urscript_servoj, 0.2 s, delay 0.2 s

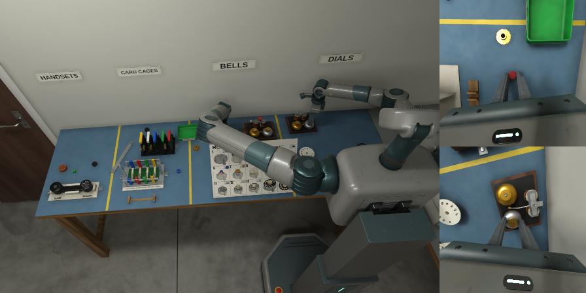R joints 76 9 -97 65 -99 76 166, 690 -15 63, 0 0 -100, 95 -32 0, 36. L joints 80 53 -115 73 -98 63 -52, 615 548 16, -4 21 -98, 98 19 0, 21. Torso joints 907. Base. Camera -423 542 1421, 58 -1 -81, -5 -100 -2
servoj([1.3206, 0.1576, -1.6927, 1.1310, -1.7342, 1.3215, 2.9046]) # right
rq_move(184) # right
servoj([1.3897, 0.9191, -2.0092, 1.2778, -1.7111, 1.1025, -0.9139]) # left
rq_move(214) # left
set_torso([0.907])
set_base([0.000, 0.000, 0.0000])

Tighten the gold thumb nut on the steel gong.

servoj([1.3249, 0.1549, -1.7018, 1.1281, -1.7267, 1.3182, 2.7050]) # right
servoj([1.3891, 0.9189, -2.0092, 1.2772, -1.7110, 1.1015, -0.9140]) # left
rq_move(255) # left
set_base([0.000, 0.000, -0.0002])
